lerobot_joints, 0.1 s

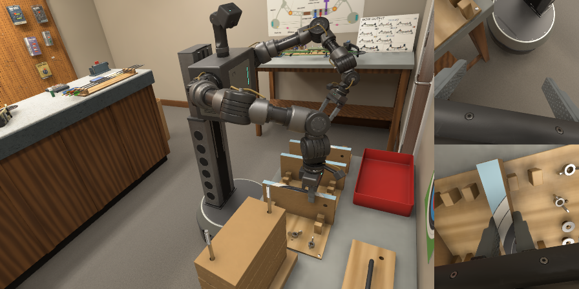R joints 103 40 -122 75 -70 16 -55, 592 -413 103, 0 0 -100, 0 -100 0, 20. L joints 112 23 -143 88 -38 53 -166, 500 216 125, -44 -30 -85, -57 82 0, 110. Torso joints 643. Base. Camera 761 -1162 785, -51 70 -50, 85 51 -14
{"right_j1.pos": 103.2, "right_j2.pos": 39.8, "right_j3.pos": -121.6, "right_j4.pos": 75.4, "right_j5.pos": -70.1, "right_j6.pos": 15.8, "right_j7.pos": -54.6, "right_grip.pos": 18, "left_j1.pos": 112.0, "left_j2.pos": 22.7, "left_j3.pos": -143.3, "left_j4.pos": 88.1, "left_j5.pos": -38.3, "left_j6.pos": 53.3, "left_j7.pos": -166.3, "left_grip.pos": 100, "t1.pos": 642.8, "forward.pos": 0.0, "left.pos": 0.0, "turn_left.pos": 0.0}

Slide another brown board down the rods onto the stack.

{"right_j1.pos": 104.8, "right_j2.pos": 40.0, "right_j3.pos": -121.4, "right_j4.pos": 75.8, "right_j5.pos": -71.5, "right_j6.pos": 16.5, "right_j7.pos": -54.7, "right_grip.pos": 0, "left_j1.pos": 112.1, "left_j2.pos": 22.7, "left_j3.pos": -143.3, "left_j4.pos": 88.2, "left_j5.pos": -38.3, "left_j6.pos": 53.2, "left_j7.pos": -166.3, "left_grip.pos": 100, "t1.pos": 642.9, "forward.pos": 0.0, "left.pos": 0.1, "turn_left.pos": 0.0}
